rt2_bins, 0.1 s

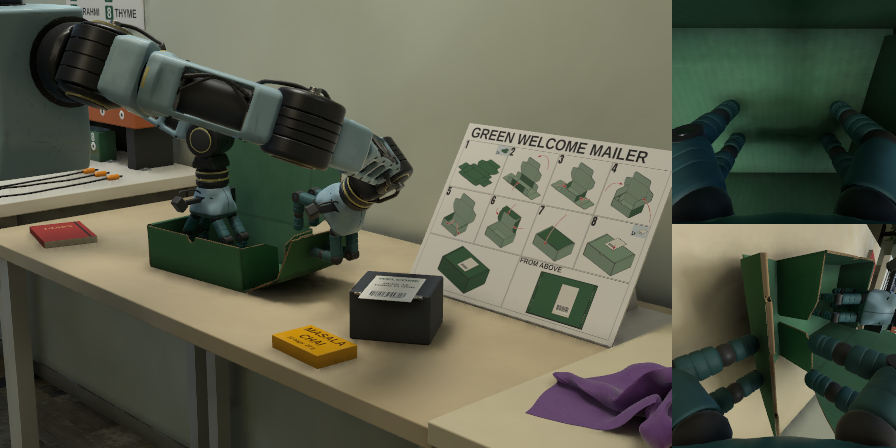R 484 -162 86, -7 74 -67, -6 67 74, 36, tips 19 -26 110, 19 26 111, -19 26 111, -19 -26 111. L 462 77 17, 1 0 -100, -9 100 0, 83, tips 19 50 132, 19 -49 132, -19 -48 132, -19 47 132. Base. Camera -624 -1462 524, 65 72 -23, 74 -67 -1

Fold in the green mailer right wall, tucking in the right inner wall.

0 128 135 134 128 128 128 172 128 128 128 128 128 128 128 128 128 128 128 128 128 128 128 128 128 128 53 128 128 128 128 127 128 128 127 128 128 129 128 128 128 128
